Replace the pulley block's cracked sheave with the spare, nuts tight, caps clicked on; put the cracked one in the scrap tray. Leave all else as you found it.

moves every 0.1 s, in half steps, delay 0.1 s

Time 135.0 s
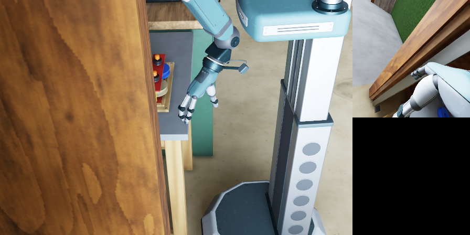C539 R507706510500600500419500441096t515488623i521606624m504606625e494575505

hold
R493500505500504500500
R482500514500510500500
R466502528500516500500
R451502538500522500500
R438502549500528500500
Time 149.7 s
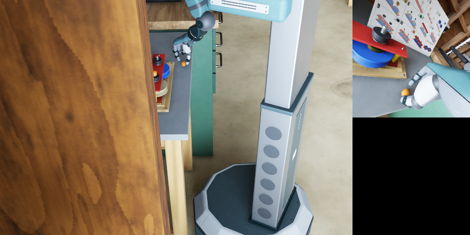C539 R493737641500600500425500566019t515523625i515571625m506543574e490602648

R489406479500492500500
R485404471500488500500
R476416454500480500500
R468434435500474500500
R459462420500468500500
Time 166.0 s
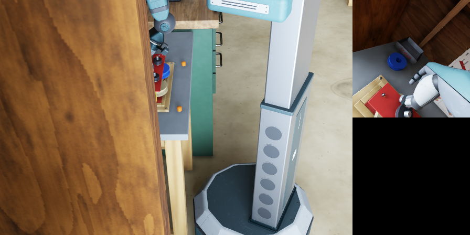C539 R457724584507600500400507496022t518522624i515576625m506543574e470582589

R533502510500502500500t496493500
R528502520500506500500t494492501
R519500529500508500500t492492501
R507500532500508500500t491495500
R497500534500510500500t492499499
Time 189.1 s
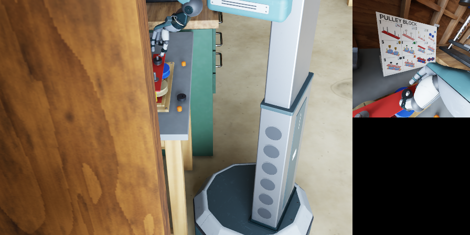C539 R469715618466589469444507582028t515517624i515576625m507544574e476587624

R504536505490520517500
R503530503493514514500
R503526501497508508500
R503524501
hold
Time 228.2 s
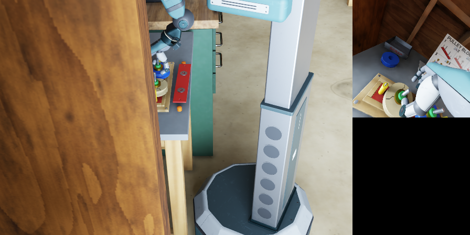C539 R466722589497599488402500519030t516516613i516578614m506544573e469587595

R501518502t500507497i500494498m501500497
R500518500t500510498i501490498m501500497
R500518500m500500497
R500518500t500493498i499507497m500500503
R500518500i499510498
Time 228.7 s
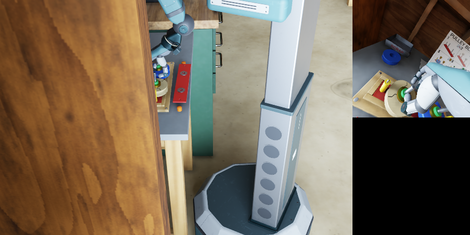C539 R466727589497599488402500519016t516525608i517569609m506543570e469592595

R500518500i499508499
R500518500
R502518499
R500516500
R500514500
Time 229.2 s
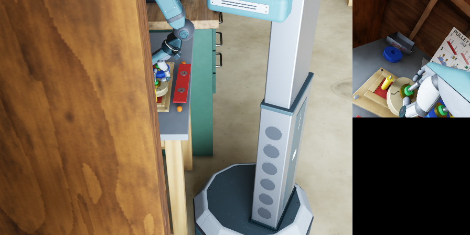C539 R466731589497599488402500519030t516515607i516578608m507544574e469596595

R501516502
R500516500
R500514500
hold
hold
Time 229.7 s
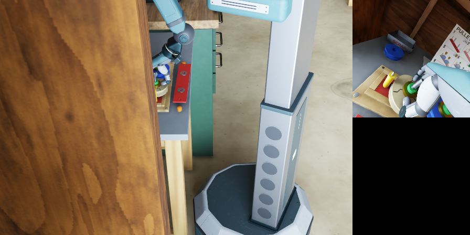C539 R466735589497599488402499519031t516515607i516578608m507544573e468599595

Rm499500502
Rt501504499i501495500
R502504499t501505499m500500501
Ri501495500
Rt500501500i500495500
Rt499499500i500495500
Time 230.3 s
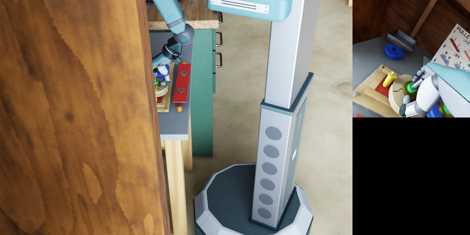C539 R466735589497599488402499519024t517519606i517572608m506544573e468600595

Ri500495500
Rt500501500i500499500
Rt501505499i501497498m500499500
Rt501509498i501493497m500500497
Rt501511497i502490496
Rm500500497
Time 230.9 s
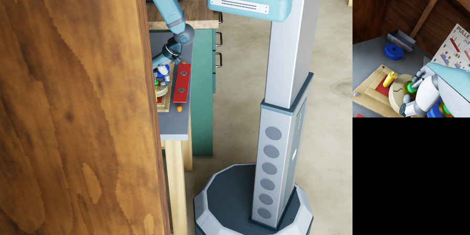C539 R466735589497599488402500519021t517521606i517570607m506544570e468600595

Rt501511497i502488496m500500497
Rt501509497i502489496m500500497
Rt501511497i502488496m500500497
Rm500500497
R499502503m500500497
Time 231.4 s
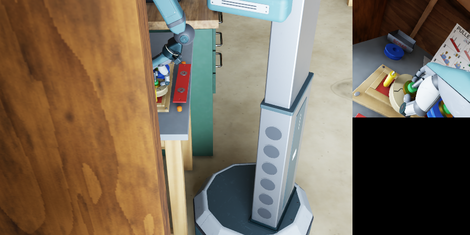C539 R466735589497599488402500519021t517521607i518570608m506544566e468600595

R499496503m500500497
R498490501
R500482500t500509497i501490496m500501499
R500474500t501508497i501491497
R499464498t501507497i501492497
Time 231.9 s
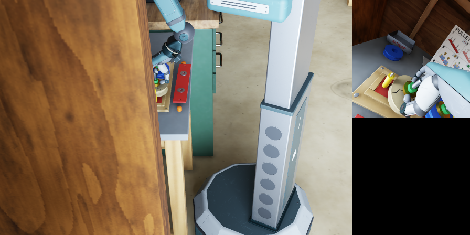C539 R466732590497599488402500519021t517521607i517569608m506545563e469597595

R499456498t500504498i500494498
R500452500
R500450500
R500452500t500505498
R500454500t500504498i501494498
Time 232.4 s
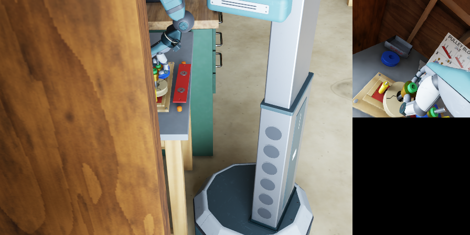C539 R466720590497599488402499519021t517521607i517570608m506545563e470584595

R500460500t500505497i501493497
R502466499t500507497i501492497
R508472503t500508497i501491496
R515478509500502500500t500509497i502490496
R526488515500506500500t501510496i502489495
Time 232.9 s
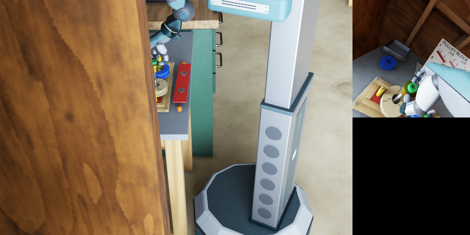C539 R468712590497599489402499520021t517521607i517569608m506545563e472576596

R537498519498508501500
R548502525500510500500
R556504528500512500500
R559510531500514500500
R559520531500514500500
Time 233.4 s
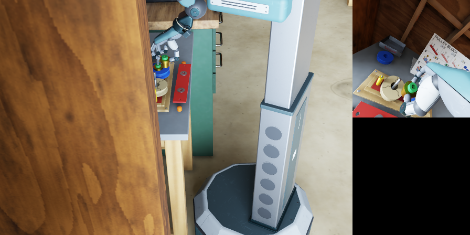C539 R480713596496599488404499529021t517521607i517569608m506545563e471582603

R551532528500514500500
R545544524500514500500
R535556520500510500500
R526562515500508500500
R515558509
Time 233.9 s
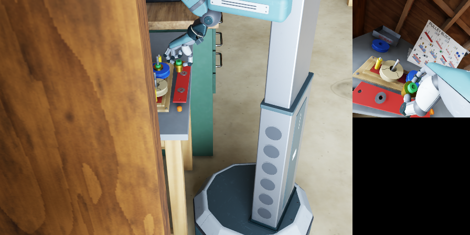C539 R490725602494599489408499539021t517521607i517569608m506545563e471602612

R509550507500502500500
R506540504
R503528503
R501518502500500500500
R500512500
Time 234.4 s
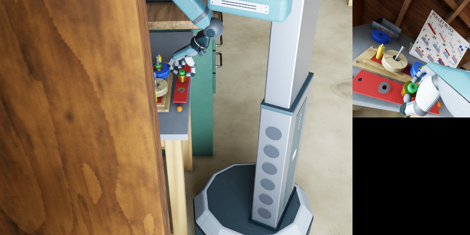C539 R492735603494599489408499540021t517521607i517569608m506545563e472612613

hold
R500500500
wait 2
Rt500505498i501494498
R500500500499500498500t499500500i500499500
Rt500498500i500502500
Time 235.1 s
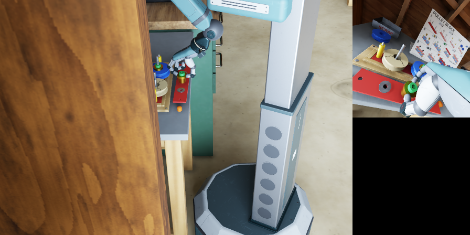C539 R492736603495599489408500540021t517522607i517570608m506545563e472612613

R500498500t498495500i500504500
R500496500t498492502i499508500m500499503
R500492500t500495500i499508499m500499507
R501488502t501499499i499504499m500498507
R501484502m500500506
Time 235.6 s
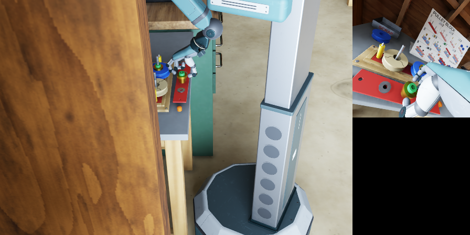C539 R492734603495599489408500540031t516515607i516579607m506543569e472610613

R500488500m500500504
Rm500500503
Rm500500502
hold
R500498500
R500484500
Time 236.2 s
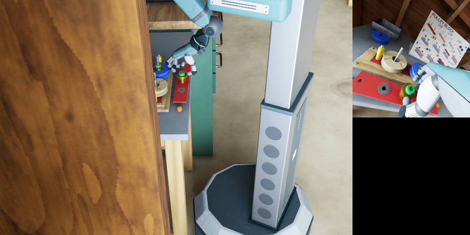C539 R492732603495599489408500540030t516516607i516579607m506543574e472609613

R497466499
R487446495500496500500
R473434488500490500500
R453436477504482498500
R439448465506474498500
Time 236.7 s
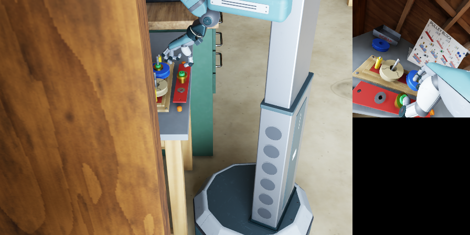C539 R486719600496599490406500534030t516516607i516579607m506543574e470592609

R433468461508468499500
R433486461510468498500
R439496465510470498500
R447500468510474498500
R459500476506480499500
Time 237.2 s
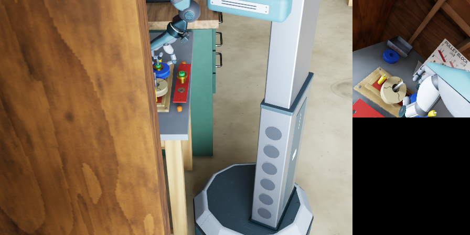C539 R470715592500600498400500507030t516516607i516579607m506543574e471579596

R471500482504488500500
R485500491503494501500
hold
R500500500500500500500
hold
hold
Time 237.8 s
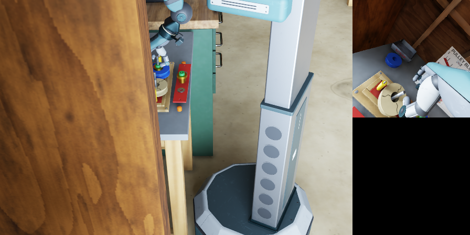C539 R466715590500600500400500501030t516516607i516579607m506543574e471577593

hold
Rt500498504i500503506m500500505
Rt503491512i502511514m499505523
Rt500482516i504520516m498528544
Rt497477511i507518510m499552542
Rt499483504i506513502m500554524
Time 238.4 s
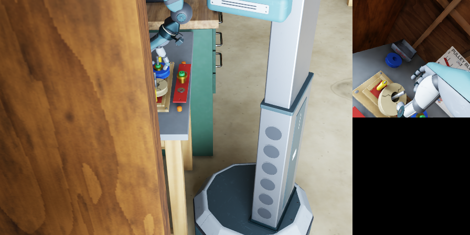C539 R466715590500600500400500502073t516497624i520600625m504570619e471578593

Rt499491499m502533505
Rm502516500
Ri501501500
hold
Rt500499500
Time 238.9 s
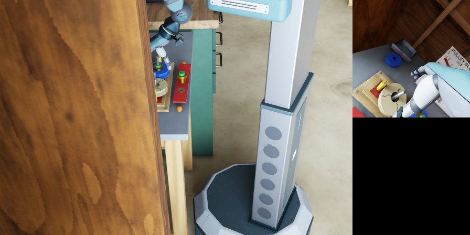C539 R466715590500600500400500502096t515488623i524606624m506606625e471578593

hold
hold
R500522500
R500544500
R500566500
R500574500
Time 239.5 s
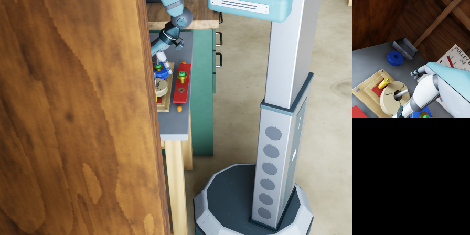C539 R466723590500600500400500502096t515488623i524606624m506606625e469586593

R502566499
R502546499
R500532500
R500524500
R500514500
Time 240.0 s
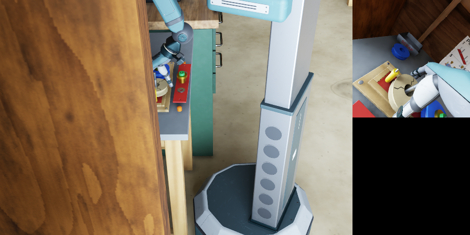C539 R466735589500600500400500501096t515488623i524606624m506606625e468599593

hold
hold
hold
Rt500510501i500495501m500495500
hold
Rt500508501i500494501m500495500
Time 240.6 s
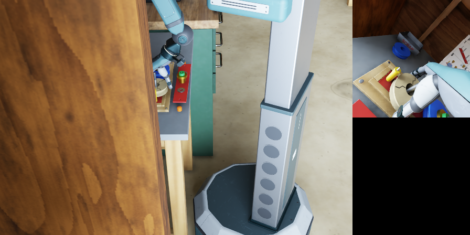C539 R466736589500600500400500501092t516495624i524601625m506603625e468599593

Rt500499500i500495500m500495500
Ri500497500m500495500
Ri500501500m500495500
Rm500495500
Ri500502500m500495500
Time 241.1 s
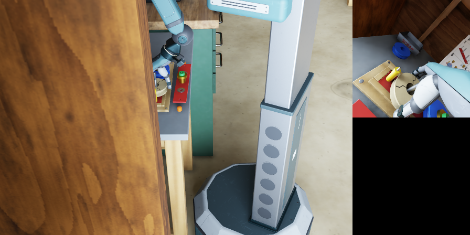C539 R466736589500600500400500501088t516494624i524599625m506595625e468599593

Rm500495500
Rm500495500
Rt500502500m500499500
Rt500511502i500496501m500497500
Rt500519502i499492502m500493500
Rt500524502i499489502m500489499
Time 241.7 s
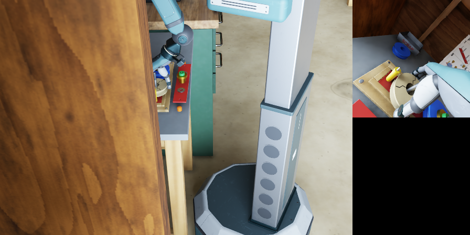C539 R466736589500600500400500501082t516498625i524598626m506592625e468599593

Rt500521501m500487499
hold
hold
R500492500
R500484500
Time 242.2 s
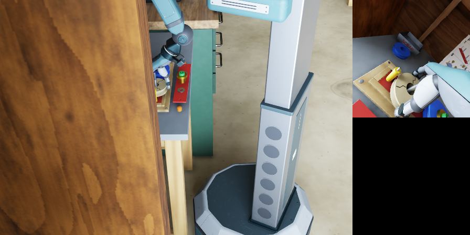C539 R466735589500600500400500501081t515499625i524597626m506592625e468599593

R500470500
R500458500
R501442502
R501432502
R500428500
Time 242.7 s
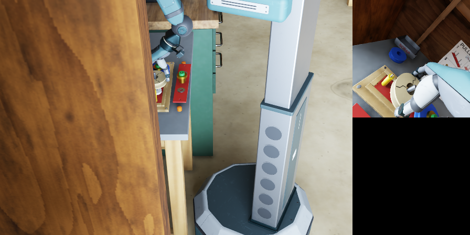C539 R466723590500600500400500502081t515499625i524597626m506592626e469586593

R497434499
R489448496500498500500
R477464492
R459482485500496500500
R439496480500494500500
